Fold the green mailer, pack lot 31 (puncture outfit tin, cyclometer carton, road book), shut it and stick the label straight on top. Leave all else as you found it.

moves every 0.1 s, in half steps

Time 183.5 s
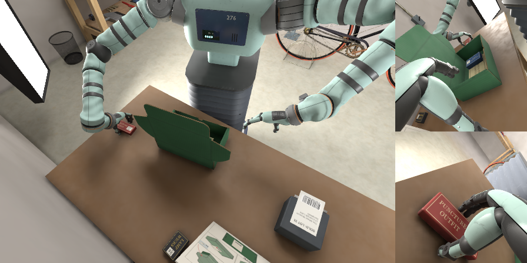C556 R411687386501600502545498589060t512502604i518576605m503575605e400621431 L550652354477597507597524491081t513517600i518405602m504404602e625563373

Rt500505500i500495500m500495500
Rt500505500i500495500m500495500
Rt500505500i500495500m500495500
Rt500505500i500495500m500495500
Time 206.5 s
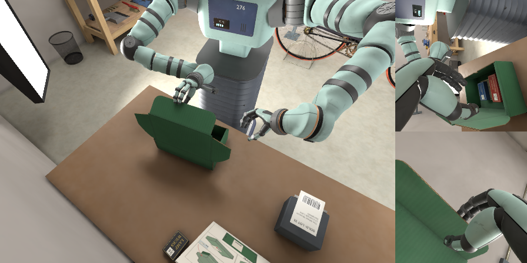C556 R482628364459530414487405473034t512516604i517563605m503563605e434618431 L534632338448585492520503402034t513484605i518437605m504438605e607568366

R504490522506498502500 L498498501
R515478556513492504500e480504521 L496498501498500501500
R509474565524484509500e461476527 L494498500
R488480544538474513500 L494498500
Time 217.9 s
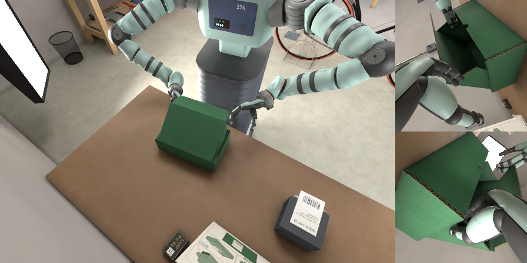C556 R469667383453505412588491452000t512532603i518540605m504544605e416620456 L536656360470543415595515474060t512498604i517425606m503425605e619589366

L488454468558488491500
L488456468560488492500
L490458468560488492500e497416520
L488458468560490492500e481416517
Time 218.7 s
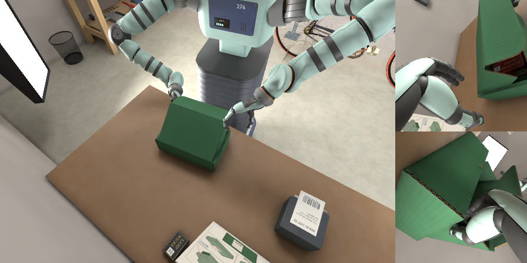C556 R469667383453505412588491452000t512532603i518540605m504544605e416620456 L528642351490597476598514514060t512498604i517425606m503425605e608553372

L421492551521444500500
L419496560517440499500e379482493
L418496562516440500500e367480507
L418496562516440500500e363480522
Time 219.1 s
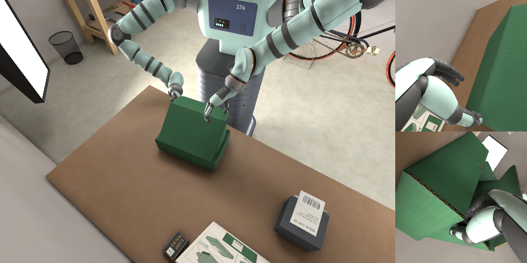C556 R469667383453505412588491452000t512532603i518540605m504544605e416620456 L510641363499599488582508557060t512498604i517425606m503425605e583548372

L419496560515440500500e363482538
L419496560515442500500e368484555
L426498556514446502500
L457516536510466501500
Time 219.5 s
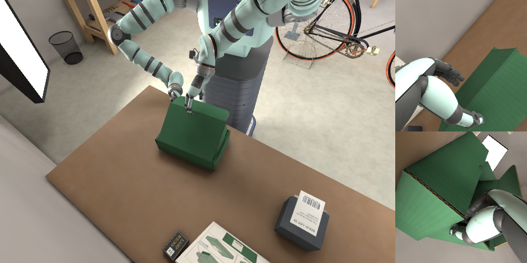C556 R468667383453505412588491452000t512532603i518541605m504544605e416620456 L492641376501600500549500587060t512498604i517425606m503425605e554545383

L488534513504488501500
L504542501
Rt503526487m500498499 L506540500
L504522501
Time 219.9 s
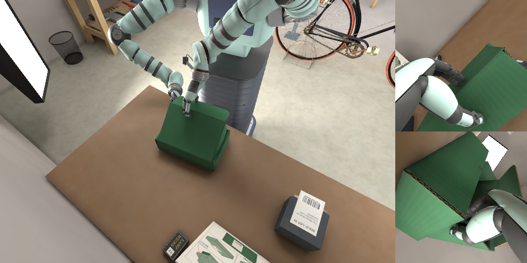C556 R468667383453505412588491452000t512532603i518541605m504544605e416620456 L490650378501600501544498590061t512498604i517425606m503425605e548551382

hold
hold
Rt502520491i497482490m500499499 L504500501t501499500
Rt500507498i499493498m500499500 Lt501499501
Rt500499500i500501500m500501500 Li501500500
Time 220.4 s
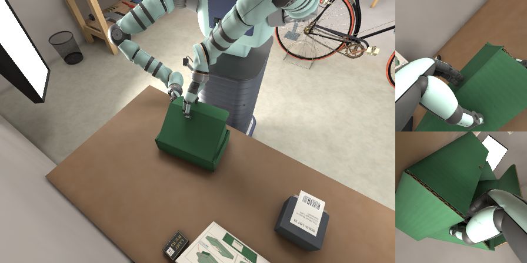C556 R468668383453505412588491452000t512531604i518541605m504544605e416620456 L490650378501600501544499590061t512498604i517424605m503424605e548551382

Rt500499500i500501500
Rt500499500i500502500m500502500 Lt501499500
Rt500498500i500502500m500503500 Lt500497500i500501500m500501500
Rt500495500i500507500m500506500 Lt500493500i500504500m500503500
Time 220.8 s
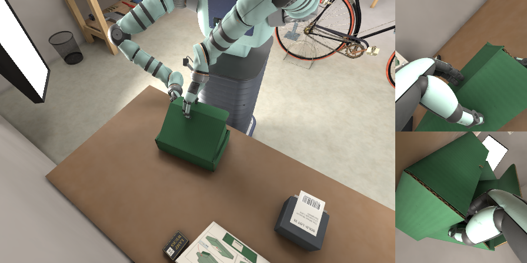C556 R468667383453505412588491452003t512529604i518543605m504546605e416620456 L490650378501600501544499590060t513497605i518424605m503424605e548551382

Rt500493500i500510500m500506500
Rt500496500m500505500 Li500505500m500503500
Rt500500501 Lt500495500i500505500m500504500
Rt500502500 Lt500497500i500504500
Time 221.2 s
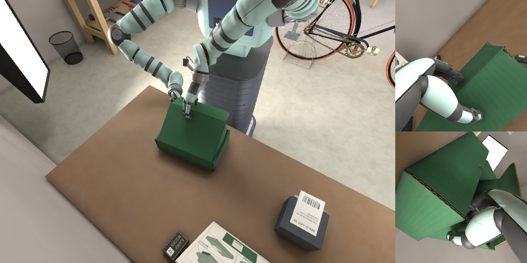C556 R468668383453505412588491452016t512524604i518553605m504552605e416620456 L490650378501600501544498590054t513492605i518427605m503426605e548551382

Rm500501501 Lt500499500i500502500
Lt500501500m500502500
Re497518524
Re497538549 Lt500502500i500501500
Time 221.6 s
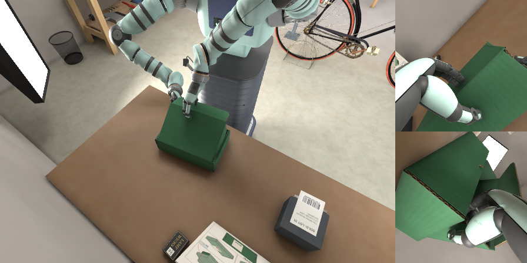C556 R468668383453505412587491452015t512526604i518553605m504553606e416621459 L490650378501600501544498590053t513492605i518428605m503427605e548551382

Re498544558 Li499500500m500501500
Re505544557
R503496503e509544557
R513496520e510538553 Lt500501500
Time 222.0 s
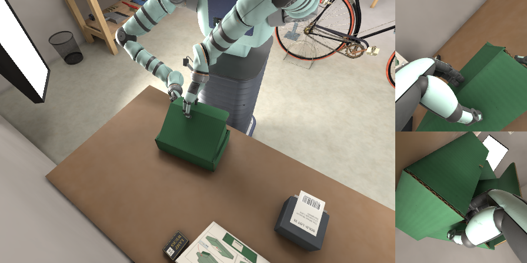C556 R469667383452505412587491452015t512526604i518553605m504553606e417631471 L490650378501600501544498590054t512493605i517427605m503427605e548551382

R524494542e505526541 Li501500500
R527492553
R526492555
R489486553500500500500
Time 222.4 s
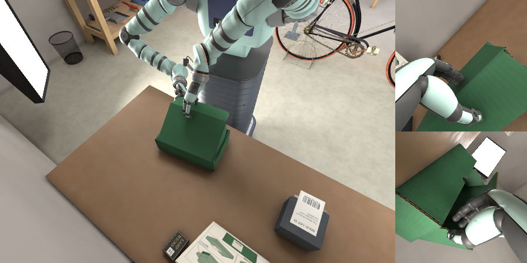C556 R473666395453505412588491452015t512526604i518553605m504553606e417635480 L490650378501600501545498590054t512494605i518427605m504427605e548551382

R442478550502498499500
R426474519516492488500e455406535
R435474480530488475500e460396503
R448476454538486469500 Lt500502500i500498500m500498500
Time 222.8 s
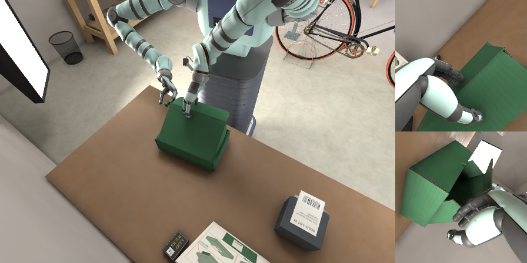C556 R460662397459520411589488456015t512526604i518553605m504553606e409617487 L490650378501600501544498590054t512494605i518427605m503427605e548551382

R460478443542484468500 Lt500503500i500497500m500497500
R463478440542484468500
R464480442542484468500
R462480442542484468500
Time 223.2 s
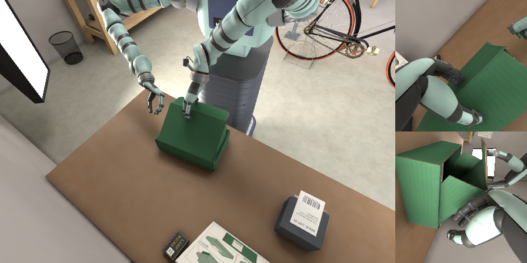C556 R451660384479556420590479462015t512526604i518553605m504553606e406603483 L490651378501600501544498590059t512496605i518425605m503424605e548551382

R462482442543484466500
R467484441543484466500e510532451
R472486436542484468500e517528426 L502498501
R496496424540484470500e527522395
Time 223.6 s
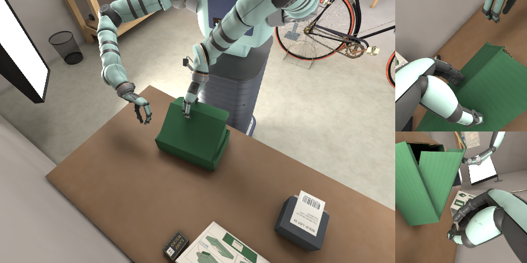C556 R443657369509583444587467465015t512526604i518553605m504553606e408608472 L490650378501600501544498590060t512497605i518424605m503424605e548551382

R526506414537486471500
R544514410534488474500
R552518411531490478500 Lt501500499
R565522423523492484500 Lt501500499
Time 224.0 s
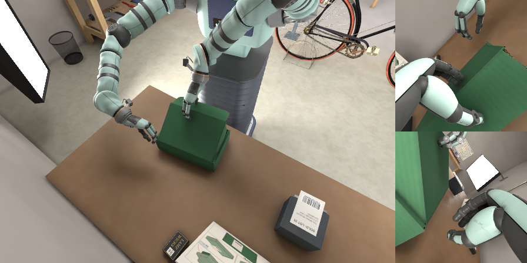C556 R454662349531590468584459464015t512526604i518553605m504553606e421612443 L490651378501600501544498590061t513497604i518424605m503424605e548551382

R578524437515494490500
R572544464508498494500
R557566495
R537550517 Lt500500501
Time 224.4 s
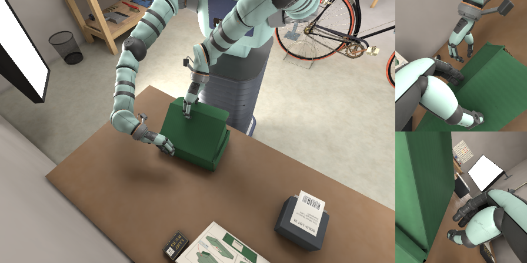C556 R468673343535590474582457463015t512526604i518553605m504553606e437618429 L490651378501600501544498590061t513497604i518424605m503424605e548551382

R522518525 L501498502m500501500
R511500520 Li499501500
hold
hold
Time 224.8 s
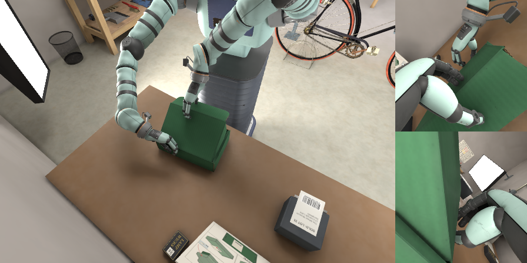C556 R470674346535590474582457463015t512526604i518553605m504553606e434620432 L490650378501600501544498590061t513497605i517424605m503424605e548551382

R501498502 L500506500488500505500
L498512499476500510500
R501496504i499499500 L496516499473500513500t500499499i501500500e472528503
R499496504 L493520494473500515500e479546488
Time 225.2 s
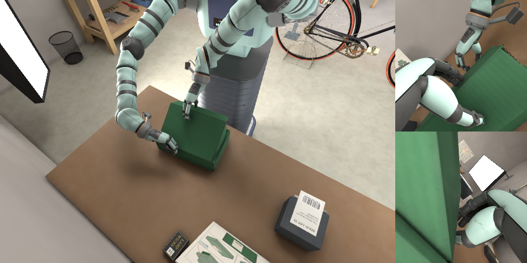C556 R469674346535590473582457463015t512526604i518554605m504553606e434620433 L489653377493599485544516588061t512498604i518425605m503425605e543554384

R499498504 L492520485478500512500e487554480
Ri500499500 L489520478488500507500t501498500e502554471
R501498502 L487520473498500501500e517550463
L485516471504500499500t502498501e525548463
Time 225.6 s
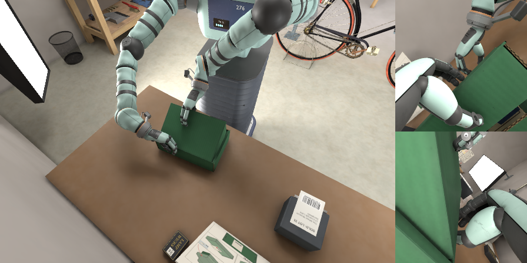C556 R469674347535590474582457463015t512526604i517553606m504553606e433621433 L486658372490597480543522587061t511499604i518425605m503425605e543565378

R501496502 L491506479504500499500t502497501e519526476
Ri501499500 L498500491
L501500498t502494501
Lt502492501
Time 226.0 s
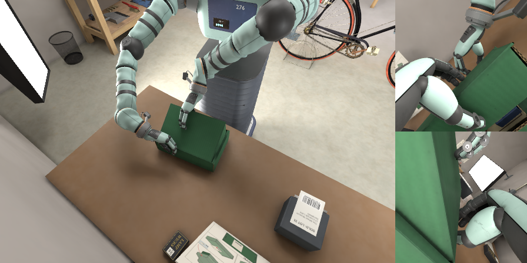C556 R469674346535590473582457463015t512526604i517553606m504553606e433620433 L485659370491598481544521588064t512501604i518425605m503425605e546568375

R503498505 L502500499498500501500
Ri501500499 L503508505490498506500t502491501e495528495
L503514511481498509500t502490501e490548493
L504518514478498511500e493558490
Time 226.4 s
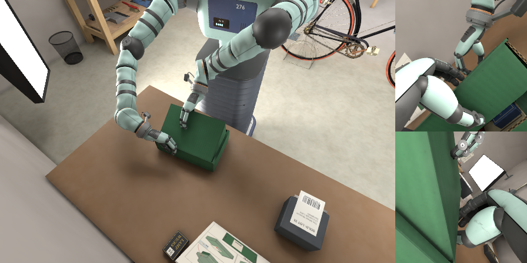C556 R469674347535590474582457463014t512526604i517553605m504553606e434620433 L486661371487595473542530586061t513498605i518424605m503424605e545572374

Ri501500500 L506518514478498511500t501491500e494566490
L506518514478500511500i499500500e507580483
L508516517478500511500i499501500e523600477
Ri501500500 L507510510485500508500e524574482
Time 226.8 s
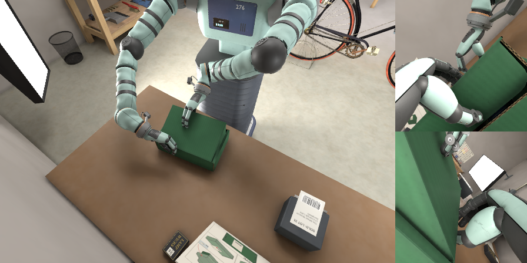C556 R469674347535590474582457463014t512526604i518553605m504553606e433620433 L487664374481589459539545580059t513494604i518422605m503422605e547589371

Lt502496500e512532493
Lt502497500i500503500m500503500
Ri501500501 Lt501498500
L501498502502500499500i500503501m500504500
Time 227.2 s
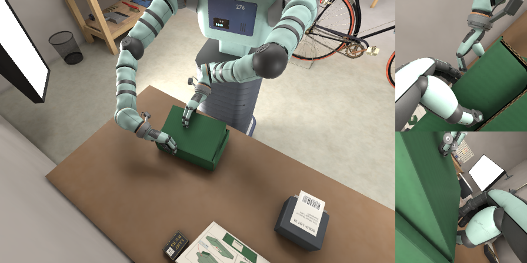C556 R469674347535590474582457463015t512526604i518553605m504553606e433620433 L487665374480589459539546580059t513495604i518423605m503423605e548593370

L504498509512498495500t501498501i500503501e512504493
L504498516522498489500t501498501i500504501e522510488
Ri500499500 L504500514529500487500m500505500
L503502511531500486500
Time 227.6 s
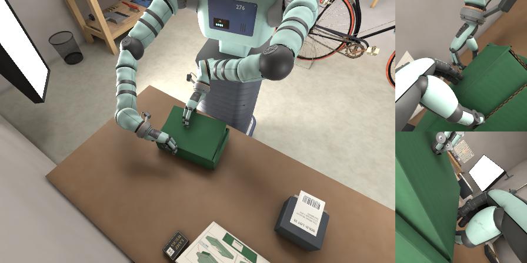C556 R469674347535590474582457463014t512526604i519553606m504553606e433620433 L487665377488596474541529586063t513497605i517422606m503421605e552593368

Ri499500500 L502502507529500485500i500506500m500507500
L503504505529500487500m500507500
R501496502 L503512505529500487500t500498500m500508500
L503520505529500487500t500500499
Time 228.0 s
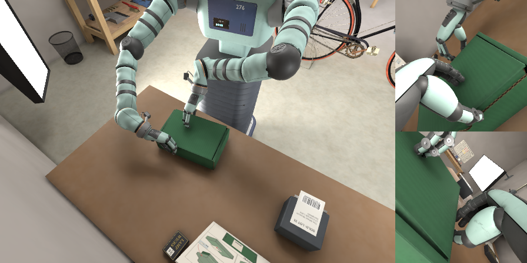C556 R469674347535590474582457463014t512526604i518553606m504553606e433620433 L488667378498600495543505590055t514494605i517427605m503425605e555591366

L503520503t499502499i500499500m501506500
L504514501506500500500t499503500i500497500m501503500
L503512503502500499500
R500492500 L503508503i500496500m501501500
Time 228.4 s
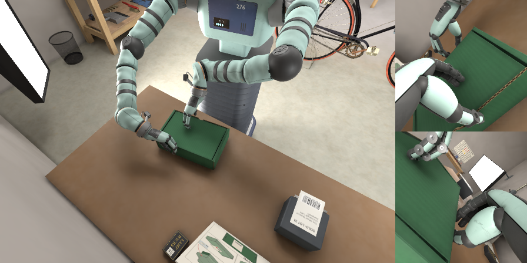C556 R469674347535590473582457463014t512526604i518553606m504553606e433620433 L488669379500600499543501590058t513497605i518427605m504427605e556593366

R487462496 L502484501i500496500
R472430494 L502458501
R467414505 L501438502i500499500m499498501
R470414517 L503438503i500501500m499497500
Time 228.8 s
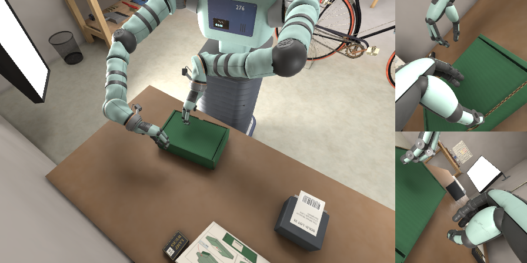C556 R462660347535590474582457463014t512526604i518553606m504553606e428613435 L488660379500600500543500590059t513497605i518423605m504427605e557587365

R484446514 L503460505
R496482507 L502484501m500498500
hold
hold
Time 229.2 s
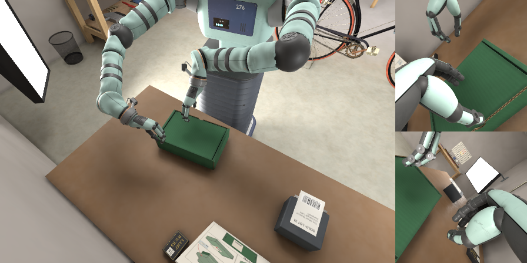C556 R461655348535590474582457463014t512526604i518553606m504553606e425609437 L488657379500600500543500590060t513497605i518424605m504424605e558584365

hold
R503496503
R503494503 L503496505
R505494504
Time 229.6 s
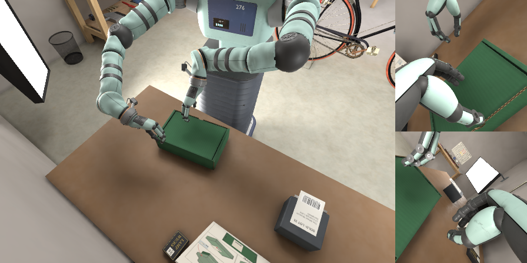C556 R461655348535590474582457463014t512526604i518553606m504553606e425609437 L488657379500600500543500590060t513497605i518424605m504424605e558584365

R503496503 L504496501
hold
hold
hold
L530498483490526507500t500497500i500506500m500506500e551506481
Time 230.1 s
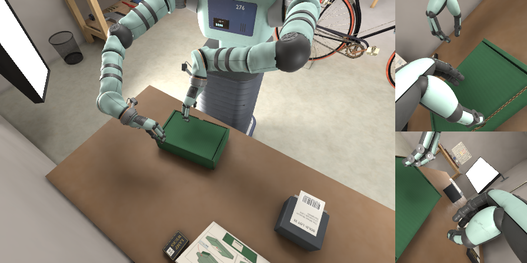C556 R461655348535590474582457463014t512526604i518553606m504553606e425609437 L488657379500600500543500590060t513497605i518424605m504424605e558583365

L559500467482552514500t500491500i500511500m500511500e609514466
L573500462477558514500t500491500i500512500m500512500e631516470
L573500460476558512500t500491500i500512500m500512500e633512483
L569502461473560509500t500491500i500505500m500505500e628504496
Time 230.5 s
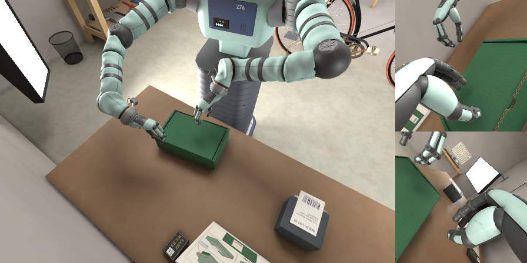C556 R461655348535590474582457463014t512526604i518553606m504553606e425609437 L502657370488598486575518563039t513489605i518437605m504437605e584586359

L567500463471560508500t500495500i500502500m500502500e622496509
L565500462469558508500t500493499i500506499m500504499e613494519
L565500462467556505500t500498500i500502500m500503500
L567500463466556503500t500494499i500503500
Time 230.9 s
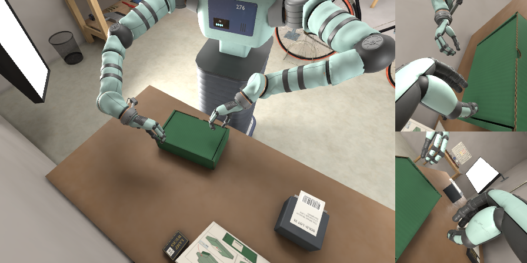C556 R461655348535590474582457463014t512526604i518553606m504553606e425609437 L516657361473592472593533519027t513481605i518442605m504441605e610584363

L567500461464556502500t501486497i500508498m500504499
L567502463463554500500t500499500i500499500m500499500
L564504464461552497500m500499500
L565504462458552494500i500495501
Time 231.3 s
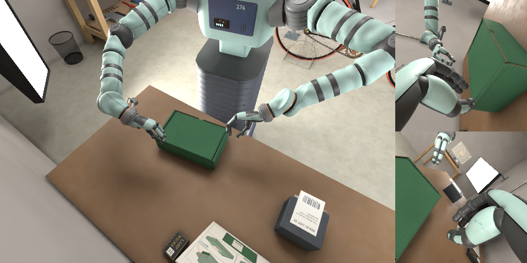C556 R461655348535590474582457463014t512526604i518553606m504553606e425609437 L530658352459582460590531470021t513477604i518443605m504442605e630591373

L570504459456550494500
L571502462454546493500
L567500463454544493500
L563502461452544493500
